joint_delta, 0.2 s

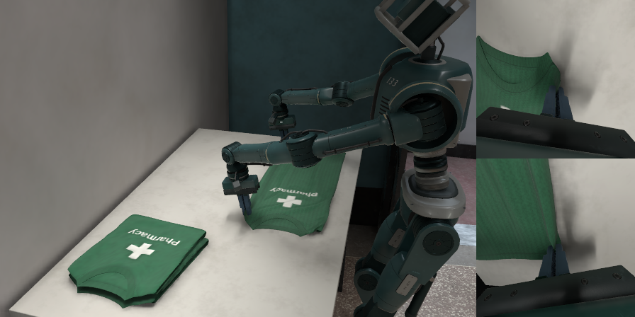R joints 52 40 -34 32 48 -91 -105, 479 -531 831, -21 0 -98, 98 -7 -21, 4. L joints 71 6 -96 42 -90 81 -57, 533 81 831, -21 1 -98, 98 -7 -21, 4. Torso joints 463. Base. Camera 256 1462 1658, 20 -89 -41, -98 -21 -1

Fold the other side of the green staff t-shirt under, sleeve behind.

R501500500498500499500496 L499497501495502502497496 B500500500
